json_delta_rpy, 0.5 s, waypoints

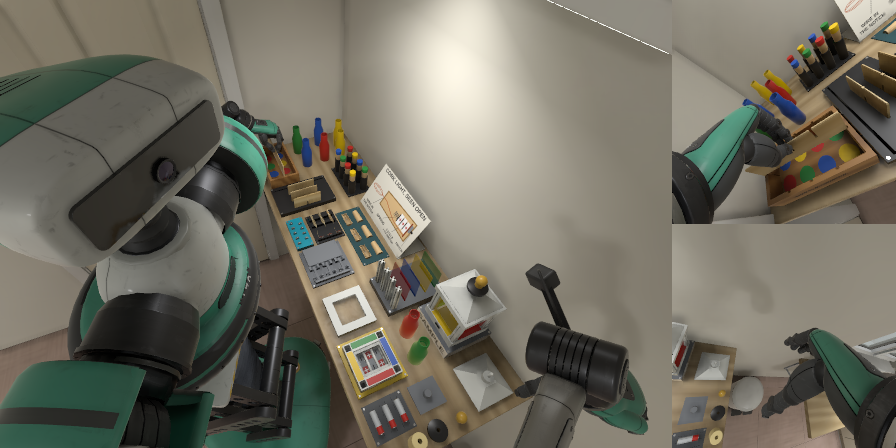R 577 -132 384, 0 0 -100, 100 0 0, 96, tips 15 -12 123, 21 106 124, 4 106 125, -13 107 122, -28 104 102. L 0 730 105, 10 9 -99, -90 -41 -13, 0, tips 15 -42 124, 23 -54 125, 6 -54 125, -10 -43 56, -22 -42 51. Base. Camera 254 -248 894, -1 62 -78, 100 3 1

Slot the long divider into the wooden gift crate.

{"right": {"position": {"x": 0.1, "y": -0.2, "z": -0.1}}, "left": {"position": {"x": 0.0, "y": 0.2, "z": -8.1}, "rotation": {"roll": -2.1, "pitch": -0.9, "yaw": 0.0}, "thumb": {"thumb_x": 8.5, "thumb_y": -48.7, "thumb_z": -35.6}, "index": {"index_x": -6.3, "index_y": 27.6, "index_z": -15.7}, "middle": {"middle_x": -2.4, "middle_y": 25.7, "middle_z": -17.8}, "ring": {"ring_x": -0.4, "ring_y": 0.5, "ring_z": -0.2}, "little": {"little_x": 0.5, "little_y": 0.4, "little_z": 0.3}}, "base": {"forward": 0.0, "left": -0.1, "turn_left": 0.0}}
